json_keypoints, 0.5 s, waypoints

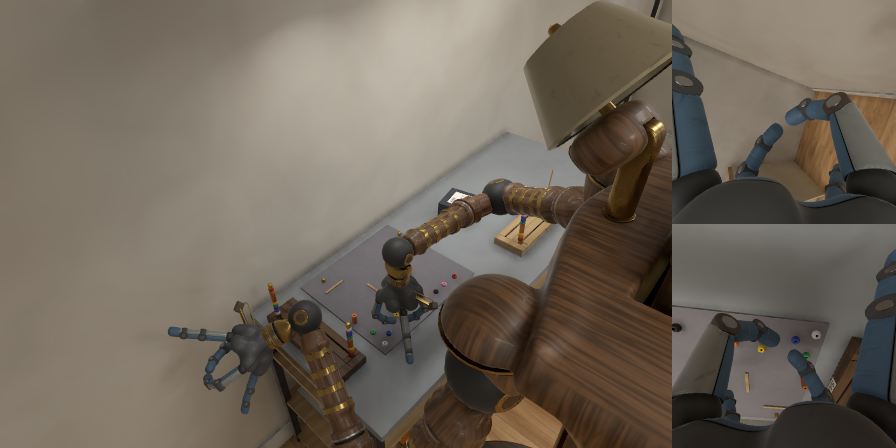R 485 -19 909, -1 -1 -100, 64 77 -1, 23, tips 0 -21 163, 144 0 160, 0 21 163, -146 0 157. L 646 510 1066, 43 83 -36, 79 -54 -28, 12, tips 0 16 163, 144 0 159, 0 -16 163, -143 0 160. Base. Camera -98 653 2023, 60 -49 -63, -69 -72 -10
{"right": {"points": [486.1, -17.4, 1028.7, 471.7, -35.7, 909.0, 499.1, -2.5, 908.4], "thumb": [0.0, -21.4, 162.7], "index": [143.9, 0.3, 159.5], "middle": [0.0, 21.3, 162.7], "ring": [-146.1, 0.0, 157.3]}, "left": {"points": [594.5, 410.5, 1109.2, 658.8, 501.1, 1061.0, 633.3, 518.3, 1070.0], "thumb": [0.0, 16.0, 162.6], "index": [144.0, 0.2, 159.5], "middle": [0.2, -15.6, 162.6], "ring": [-143.1, 0.0, 160.2]}, "base": [0.0, 0.0, 0.000]}

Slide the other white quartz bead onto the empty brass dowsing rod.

{"right": {"points": [492.7, 46.8, 1012.7, 476.3, 32.0, 892.8, 508.7, 60.3, 892.6], "thumb": [0.0, -21.6, 162.8], "index": [145.8, 0.3, 157.7], "middle": [0.0, 20.6, 162.1], "ring": [-146.9, 0.0, 156.9]}, "left": {"points": [593.5, 410.9, 1109.0, 658.7, 500.9, 1061.0, 633.4, 518.4, 1070.0], "thumb": [0.0, 16.1, 162.6], "index": [145.7, 0.3, 158.2], "middle": [0.2, -15.3, 162.0], "ring": [-146.9, 0.0, 156.5]}, "base": [0.0, 0.1, 0.000]}
